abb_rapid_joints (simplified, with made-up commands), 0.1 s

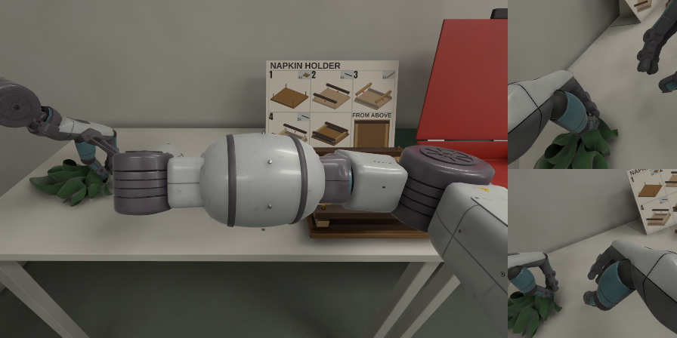R joints 115 13 -86 112 23 -86 143, 730 258 84, 36 65 -67, 88 -48 0, 28, tips 22 34 153, 30 83 154, 6 83 154. L joints 121 69 -83 99 84 -56 7, 800 392 52, -1 0 -100, -91 41 1, 0, tips 21 -46 154, 30 -64 155, 5 -64 155. Torso joints 267. Base. Head 0 35. Camera 269 0 432, 81 0 -58, 0 -100 0
T_ROB_R: MoveAbsJ [115.5,13.2,-86.4,111.7,22.8,-85.5,143.0], v10, fine, tool0;
T_ROB_R: g_MoveTo 28.2;
T_ROB_R: Set_thumb [21.6,33.9,153.4];
T_ROB_R: Set_index [29.9,82.5,154.3];
T_ROB_R: Set_middle [5.7,82.5,154.5];
T_ROB_L: MoveAbsJ [120.9,69.2,-82.6,99.2,84.3,-55.9,7.1], v10, fine, tool0;
T_ROB_L: g_MoveTo 0.0;
T_ROB_L: Set_thumb [21.1,-45.8,153.6];
T_ROB_L: Set_index [30.1,-64.1,155.3];
T_ROB_L: Set_middle [5.5,-64.1,154.6];
Set_torso [267.4];
Set_base [0.0,0.0,0.0];
Set_head [0.0,35.5];

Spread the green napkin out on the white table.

T_ROB_R: MoveAbsJ [115.6,13.2,-86.3,111.8,22.9,-85.6,143.0], v10, fine, tool0;
T_ROB_R: Set_thumb [21.6,33.6,153.5];
T_ROB_R: Set_middle [5.5,83.3,154.3];
T_ROB_L: MoveAbsJ [122.7,69.2,-82.3,99.1,85.2,-57.6,7.0], v100, fine, tool0;
T_ROB_L: Set_thumb [21.6,-50.8,152.6];
T_ROB_L: Set_index [29.6,-59.5,153.7];
T_ROB_L: Set_middle [6.0,-62.7,154.2];
Set_torso [266.6];
